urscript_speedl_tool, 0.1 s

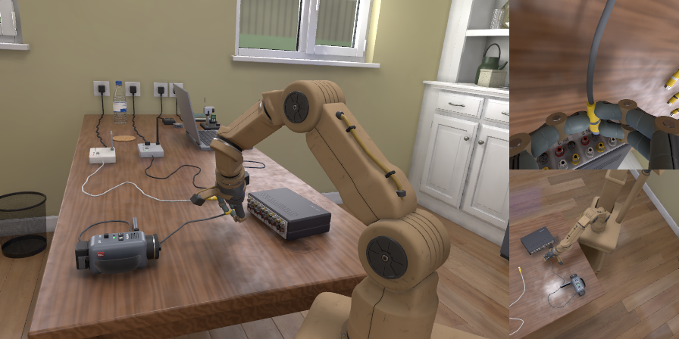R -33 363 824, 2 85 53, -57 -42 70, 4, tips 0 -11 108, 10 7 108, -10 10 110. Camera 402, 2 30 96, 100 -6 0

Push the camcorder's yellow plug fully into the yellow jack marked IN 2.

speedl(in_tool([-0.069, 0.035, 0.044, -0.27, -0.12, 0.44]), a=5)
rq_move(255)
set_thumb([0.000, 0.010, -0.010])
set_index([0.000, -0.010, -0.005])
set_middle([0.000, -0.011, -0.005])
